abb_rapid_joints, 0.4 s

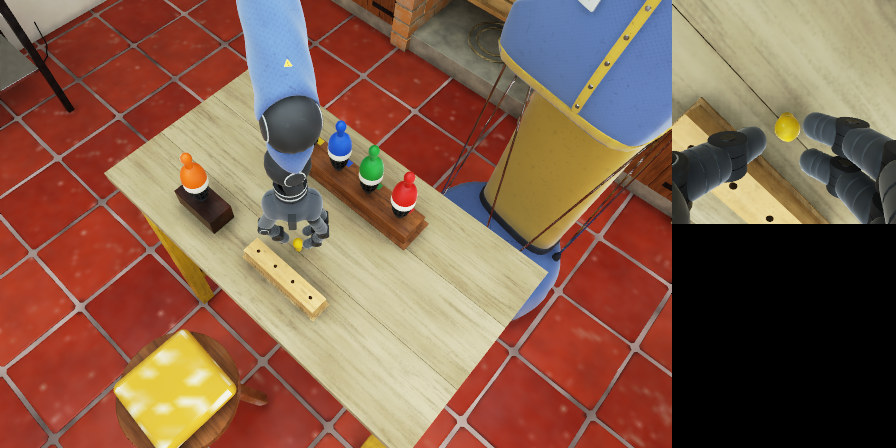R joints 105 27 -122 103 -63 7 19, 751 -118 63, 0 0 -100, -83 56 0, 26, tips 0 -25 176, 15 23 178, -15 24 178. Torso joints 735. Base. Camera 981 292 992, -30 -36 -88, -80 60 2
MoveAbsJ [104.5,26.8,-121.6,103.2,-63.1,6.9,18.7], vmax, fine, tool0;
g_MoveTo 26.0;
Set_thumb [0.0,-25.0,176.4];
Set_index [15.2,23.3,177.8];
Set_middle [-15.2,23.6,178.0];
Set_torso [735.2];
Set_base [0.0,0.0,0.0];

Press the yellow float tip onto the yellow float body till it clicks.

MoveAbsJ [102.7,26.7,-122.0,102.5,-62.2,5.3,18.2], vmax, fine, tool0;
Set_thumb [0.0,-24.6,176.4];
Set_index [15.2,23.0,177.8];
Set_middle [-15.2,24.0,177.4];
